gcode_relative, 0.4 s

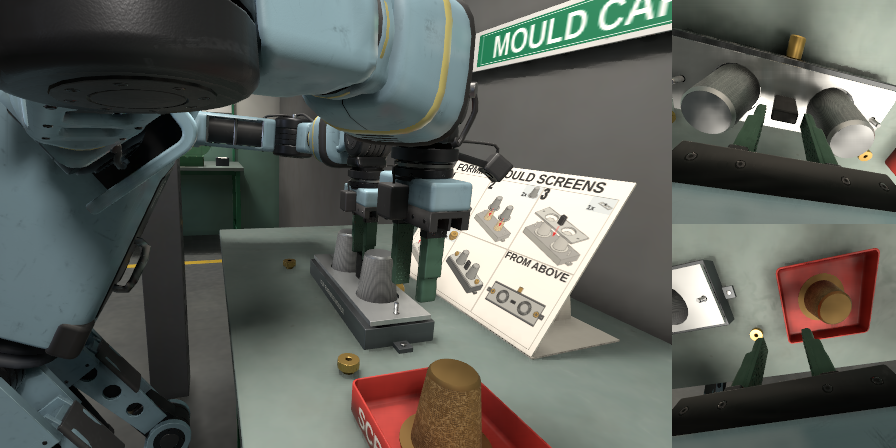R 408 -382 157, 0 0 -100, 4 -100 0, 44. L 465 -95 105, 0 0 -100, -1 -100 0, 44. Base. Camera 187 -752 318, 31 92 -23, 95 -31 4

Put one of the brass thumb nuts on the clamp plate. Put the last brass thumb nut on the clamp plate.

T1 G91 G1 X-18.9 Y29.1 Z-29.1 A-0.1 B0.0 C9.3 S43.6
T2 G91 G1 X-13.7 Y30.0 Z46.2 A0.0 B-0.1 C5.3 S43.9
